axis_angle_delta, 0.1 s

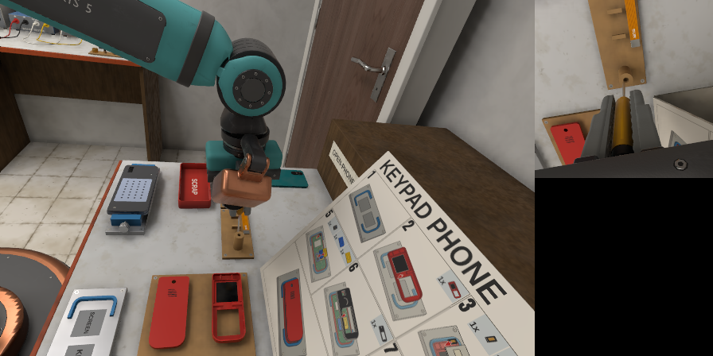R 630 87 108, 4 0 -100, 97 22 4, 14. Camera 628 -303 450, 8 82 -57, 99 1 15

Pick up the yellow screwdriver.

position: -3.7 0.7 2.1; rotation: 0.04 0.06 -1.00 10.7; gripper: 0.0
